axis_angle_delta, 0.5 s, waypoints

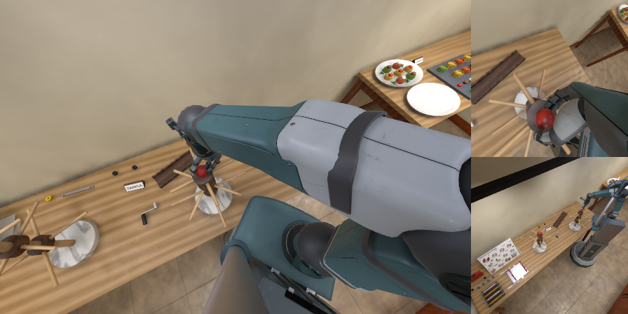R 114 388 1232, -56 23 -80, 74 -31 -60, 46, tips 15 16 125, 24 77 125, 7 77 126. Base. Camera -5 200 1737, 38 19 -90, 45 -89 0

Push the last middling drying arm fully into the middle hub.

position: 0.0 -0.1 -0.4; gripper: 2.1; thumb: 0.0 1.3 -0.2; index: 0.0 -0.6 0.0; middle: 0.0 -0.7 -0.1
